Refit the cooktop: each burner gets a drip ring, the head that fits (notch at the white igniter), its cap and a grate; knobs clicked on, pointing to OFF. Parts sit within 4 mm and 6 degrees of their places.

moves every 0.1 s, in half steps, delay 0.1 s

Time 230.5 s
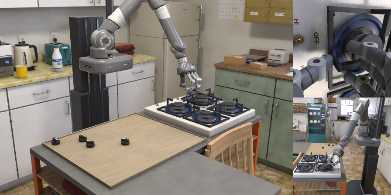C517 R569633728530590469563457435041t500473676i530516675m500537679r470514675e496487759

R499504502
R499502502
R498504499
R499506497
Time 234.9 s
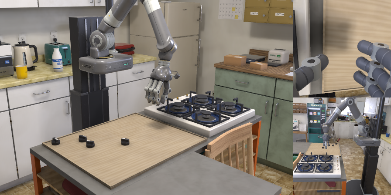C517 R512621639485598486428479434047t500464676i530534678m500534678r470533678e487480703

R441504407503544495500
R442504410503544495500
R441506407501544494500
R441508407501544494500
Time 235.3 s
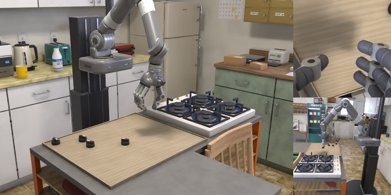C517 R499622619485599494409484463047t500464676i530534678m500534678r470533678e485487688

R440510409501544494500e476534430
R442514410500546493500
R442520410501548491500
R445528416500546493500
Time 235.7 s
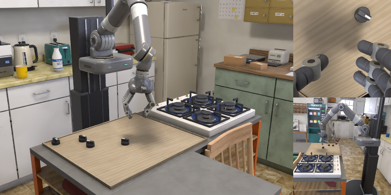C517 R486625599489599500401489497047t500464676i530534678m500534678r470533678e480496673

R448540423497544494500
R462544443497536494500
R478540466498524496500
R492528486497512498500
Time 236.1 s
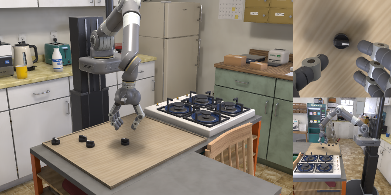C517 R476634584494600503404493527047t500464676i530534678m500534678r470533678e477507661

R499512497497504498500
hold
hold
hold
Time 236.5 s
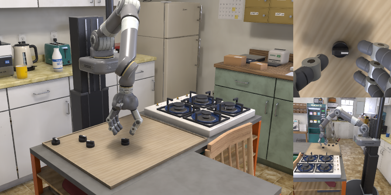C517 R475636583495600502405495530047t500464676i530534678m500534678r470533678e477508661

hold
R500512500
R500528500
R503540499
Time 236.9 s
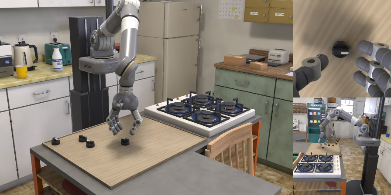C517 R475638583495600502405495530047t500464676i530534678m500534678r470533678e477509660

R503542499500498500500
R500536500
R500524500
R501514503
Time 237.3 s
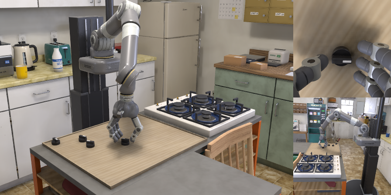C517 R476647583495600502405494529047t500464676i530534678m500534678r470533678e478514657

hold
hold
hold
Rt500508500i500492500m500492500r500492500
Rt500512500i500488500m500489500r500489500
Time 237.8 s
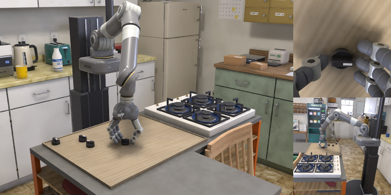C517 R476648583495600502405495529046t500465676i530533678m500534678r470533678e478514657

Rt500512500i500488500m500489500r500489500
Rt500501500i500500499m500501500r500501500
Rt500506497i500500499m500497498r500500499
Rt500513494i500497498m500492497r500496498
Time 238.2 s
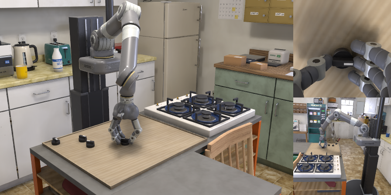C517 R476648583495600502405495529033t500472676i530524677m500529678r470525678e478514657

Rt500518492i500492497m500488496r500491497
Rt500516494i500493498m500487496r500493498
Ri500495499m500483496r500495499
Rt500513496m500481495
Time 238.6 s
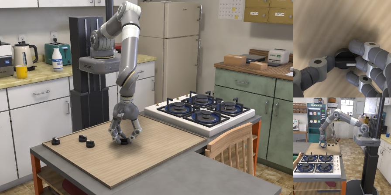C517 R476648583495600502405495529031t500478673i530517675m500531678r470517675e478514657

Ri500498500m500480495r500498500
Ri500498500m500479495r500498500
Rt500513496i500498500
R500494500
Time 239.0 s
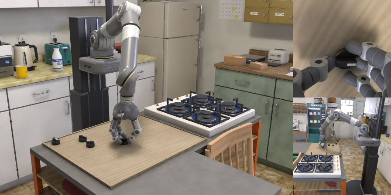C517 R476648583495600502405495529030t500478674i530515675m500531679r470514675e478514657

R500486500t500514495i500498500m500478494r500498500
R501470503500496500500
R504452509500490500500
R513440529500478500500
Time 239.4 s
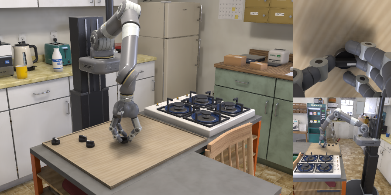C517 R476641584495600501404495526030t500478674i530513675m500531679r470513675e477510660

R526436555500462500500
R537444575502454501500t500515495i500499500m500477494r500499500
R541456587502452501500
R544468591502450501500
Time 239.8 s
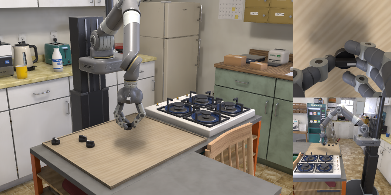C517 R482630597495600500400495499030t500478674i530512675m500532679r470512675e477494673

R545476594502452501500i500499500m500475493
R544482595502452501500
R545484596502452501500e492456553
R546488595502454501500e491462550
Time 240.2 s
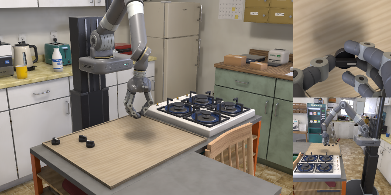C517 R492625617495600498408495462030t500478675i530511675m500531679r470512675e476483685

R546490595502454501500t500513496m500476493e494468550
R545492596502454501500i500501500e495470548
R545490596500456500500
R545490596500454500500m500477493r500501500
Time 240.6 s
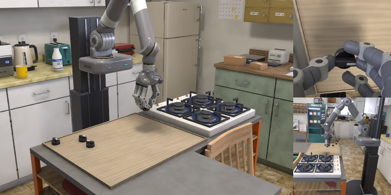C517 R502623638496600496427494432030t500477675i530511675m500531679r470512675e475476697

R545492596502454501500t500513495m500478493
R545492596502454501500t500512496i500501501
R546492595502454501500
R545492594502454501500
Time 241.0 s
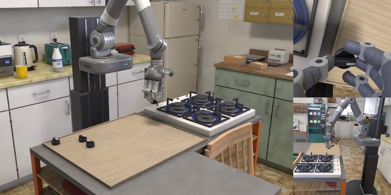C517 R513621660497600494456494411030t500477676i530512675m500531679r470512675e474472707

R546492595503456499500m500479494
R545492596503456499500
R545490596500454500500
R545492596500454500500
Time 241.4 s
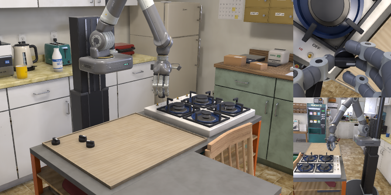C517 R523619681499600494489494401030t500477676i530513676m500530679r470512675e474469715

R545494596503454499500
R545496594503454499500
R545496594500456500500
R545502596500456500500t500511497r500501501
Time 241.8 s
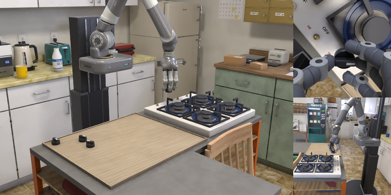C517 R534618704501600494528494404030t500477676i530513676m500530679r470512675e476469722

R545508596503454499500
R545516589503454499500
R540526582501456498500t500512496i500501500m500480494
R531534565501464498500t500511496m500481494
